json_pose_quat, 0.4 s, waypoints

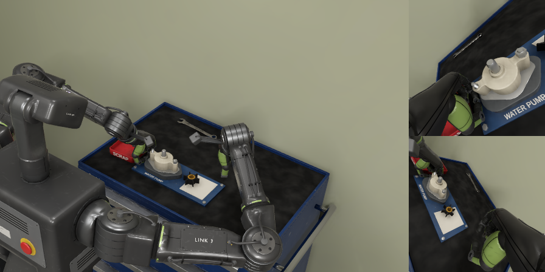R 486 -233 1097, -1 0 -100, 85 52 -1, 9, tips 17 30 106, 18 64 108, 6 43 74, -10 40 66, -21 39 60. L 513 76 964, -1 0 -100, -100 1 1, 2, tips 18 -34 106, 18 -58 108, 7 -45 62, -10 -43 56, -22 -42 51. Base. Camera -595 -804 2111, 69 41 -59, 55 -84 6
{"right": {"position": [0.486, -0.233, 1.097], "rotation": [0.005, -0.490, -0.872, 0.005], "gripper": 0.009, "thumb": [0.017, 0.030, 0.106], "index": [0.018, 0.064, 0.108], "middle": [0.006, 0.043, 0.074], "ring": [-0.010, 0.040, 0.066], "little": [-0.021, 0.039, 0.060]}, "left": {"position": [0.513, 0.076, 0.964], "rotation": [0.003, 0.703, -0.711, 0.000], "gripper": 0.002, "thumb": [0.018, -0.034, 0.106], "index": [0.018, -0.058, 0.108], "middle": [0.007, -0.045, 0.062], "ring": [-0.010, -0.043, 0.056], "little": [-0.022, -0.042, 0.051]}, "base": [0.000, 0.000, 0.000]}

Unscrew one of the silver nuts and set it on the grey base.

{"right": {"position": [0.486, -0.232, 1.096], "index": [0.017, 0.064, 0.108], "middle": [0.006, 0.044, 0.074]}, "left": {"position": [0.514, 0.076, 0.968], "rotation": [0.004, 0.703, -0.711, -0.001], "gripper": 0.013, "thumb": [0.017, -0.027, 0.106], "index": [0.018, -0.066, 0.108], "middle": [0.007, -0.044, 0.067], "ring": [-0.010, -0.043, 0.059], "little": [-0.021, -0.040, 0.053]}}
